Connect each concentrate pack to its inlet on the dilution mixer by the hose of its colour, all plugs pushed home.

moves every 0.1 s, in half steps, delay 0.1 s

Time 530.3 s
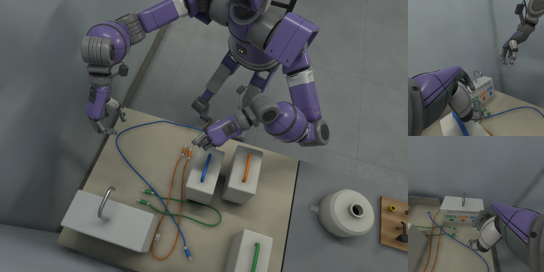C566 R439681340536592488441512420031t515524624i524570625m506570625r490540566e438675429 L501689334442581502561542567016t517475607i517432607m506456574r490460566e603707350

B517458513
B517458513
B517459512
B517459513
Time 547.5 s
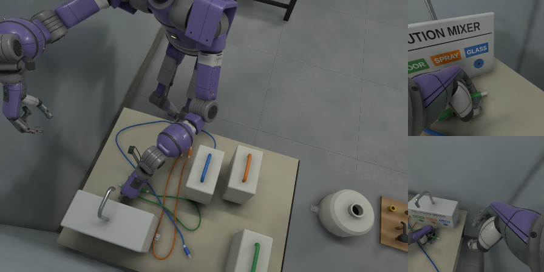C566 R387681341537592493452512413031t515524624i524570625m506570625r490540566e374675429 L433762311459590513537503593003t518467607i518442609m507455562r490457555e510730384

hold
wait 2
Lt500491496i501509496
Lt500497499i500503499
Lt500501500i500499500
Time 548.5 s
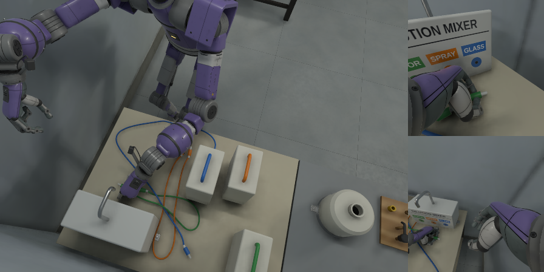C566 R387681341537592493452512413031t515524624i524570625m506570625r490540566e374675429 L433763311459590514537503593007t518469607i518439609m507455562r490457555e510730384

Lt499506500m500501506r500501505
Lt499502500i499496500m500502507r500501505
Lt499499499m500501507r500501505
Li500501500m500500506r500501505
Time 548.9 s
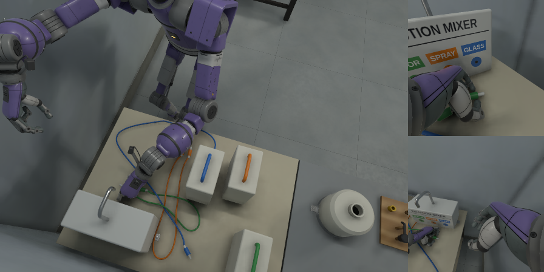C566 R387681341537592493452512413031t515524624i524570625m506570625r490540566e374675429 L433763311459590514537503593013t517474607i517433608m507457569r490459561e510730384

Lm500500503r500501505
Lm499500503
L504502499m499499504
L509502498500502498500
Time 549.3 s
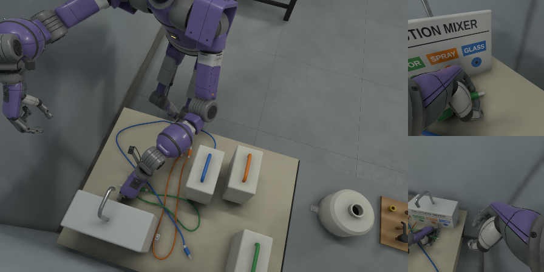C566 R387681341537592493452512413031t515524624i524570625m506570625r490540566e374675429 L433763311459590513537503593012t517472606i517434608m506457573r490460566e510730384

L513504495503502497500m500499504
L516502491503502497500
L516502491502502498500
L514502493502500498500
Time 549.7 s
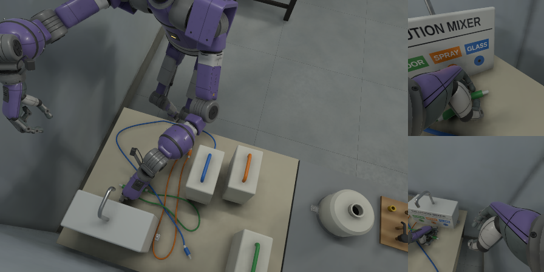C566 R387681341537592493452512413031t515524624i524570625m506570625r490540566e374675429 L436764309461591515539501592012t517472606i517434608m506456576r490460566e512729382

L507502497502500498500m500500498
L502500498
hold
hold
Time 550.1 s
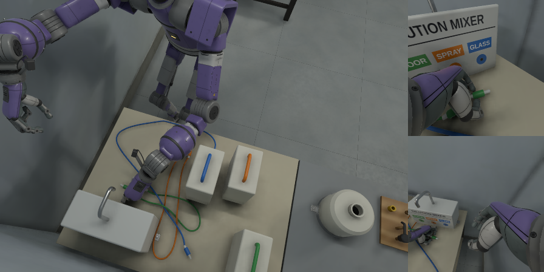C566 R387681341537592493452512413031t515524624i524570625m506570625r490540566e374675429 L437764309462591516539500592012t517472606i517434608m506456575r490460566e512728382

hold
hold
hold
hold
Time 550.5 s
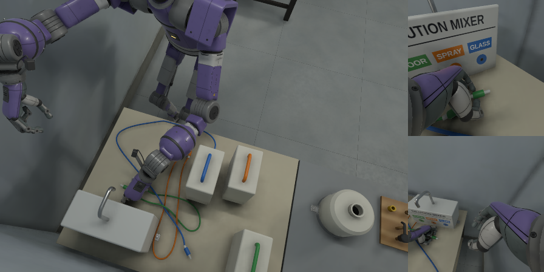C566 R387681341537592493452512413031t515524624i524570625m506570625r490540566e374675429 L437764309462591516539500592012t517472606i517434608m506456574r490460566e512728382

L507500495498492500500t500497500i500503500
L514500491498486498500t500495500i500505500
L513500495
L505500497500496500500i501505500
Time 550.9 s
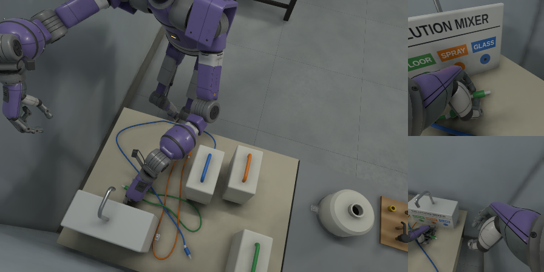C566 R387681341537592493452512413031t515524624i524570625m506570625r490540566e374675429 L439764308462591513533500594007t517469606i518437608m506456574r490460566e512729383

Lt500498500i500505500
L500500500t500501500i500505500
Lt501499499i501504498m500500499
Lt501494497i501507496m500500497r500500497
